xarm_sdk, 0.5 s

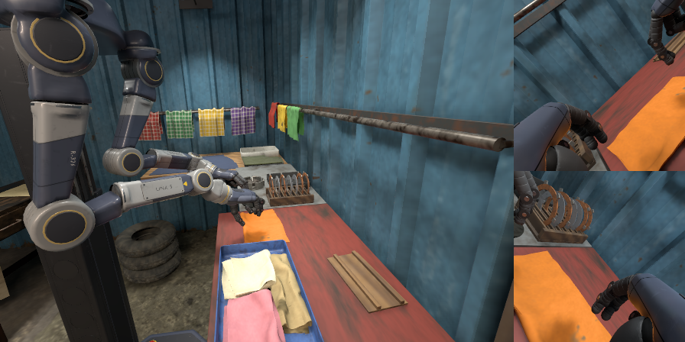R 392 49 908, 26 13 -96, 83 47 29, 46, tips 15 16 125, 24 77 125, 6 77 125, -10 40 66, -21 39 60. L 360 261 905, 43 -15 -89, -84 29 -45, 44, tips 15 -18 124, 24 -76 125, 7 -77 125, -10 -40 66, -21 -39 60. Base. Camera 359 -689 1290, 8 95 -29, 99 -10 -5
right.set_servo_cartesian([392.2, 48.9, 908.3, 163.4, 0.9, 119.2])
right.set_gripper_position(405)
right.move_thumb(14.9, 16.2, 124.5)
right.move_index(23.6, 76.7, 125.3)
right.move_middle(6.4, 77.2, 125.0)
right.move_ring(-10.1, 40.4, 65.8)
right.move_little(-21.1, 38.8, 59.6)
left.set_servo_cartesian([360.0, 261.3, 905.1, -153.0, 0.1, -109.2])
left.set_gripper_position(386)
left.move_thumb(14.9, -17.9, 124.3)
left.move_index(23.6, -76.2, 125.2)
left.move_middle(6.5, -76.7, 125.3)
left.move_ring(-9.6, -40.5, 65.9)
left.move_little(-21.3, -38.7, 59.6)
base.move(0.0, 0.0, 0.0)

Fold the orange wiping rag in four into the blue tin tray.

right.set_servo_cartesian([411.8, 69.3, 915.8, 170.0, 0.3, 135.5])
right.set_gripper_position(452)
right.move_thumb(14.8, 13.1, 124.5)
right.move_index(23.6, 80.3, 125.3)
right.move_middle(6.4, 80.3, 125.1)
right.move_ring(-10.1, 40.3, 66.0)
right.move_little(-21.2, 39.4, 58.7)
left.set_servo_cartesian([364.5, 280.0, 929.1, -154.8, -0.2, -117.1])
left.set_gripper_position(402)
left.move_thumb(14.9, -16.7, 124.3)
left.move_index(23.7, -76.3, 125.2)
left.move_middle(6.5, -76.5, 125.3)
left.move_ring(-9.6, -40.5, 66.0)
left.move_little(-20.8, -39.6, 59.3)
base.move(0.1, 0.0, 0.0)
